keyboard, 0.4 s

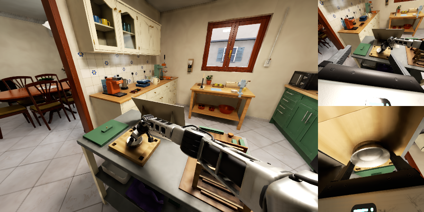R -159 481 548, -47 85 25, -48 0 -88, 102. L -309 64 130, 12 30 95, 92 33 -22, 110. Base. Head -24 24. Camera 537, 0 40 92, 100 0 0

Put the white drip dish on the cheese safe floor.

R> f1 z8
